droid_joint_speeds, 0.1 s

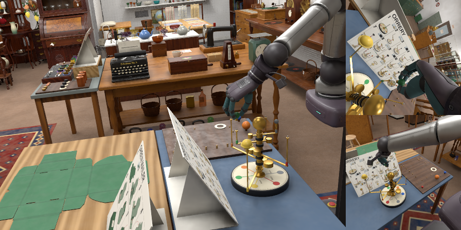R joints -61 28 -26 88 -29 43 39, 537 291 274, 7 -33 -94, 98 22 0, 15, tips 15 30 124, 24 60 125, 6 62 125, -10 42 57, -22 41 52. Torso joints 668. Base. Camera 773 1422 736, -1 -93 -36, -99 5 -9

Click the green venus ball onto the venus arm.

[0.00, 0.03, -0.01, 0.01, 0.00, -0.03, 0.02, 0.99, 0.000, 0.000, 0.000, 0.000, 0.000, 0.000, 0.000, 0.000, 0.000, 0.000, 0.000, 0.000, 0.000, 0.000, 0.000, 0.000, 0.000, 0.000, 0.00]
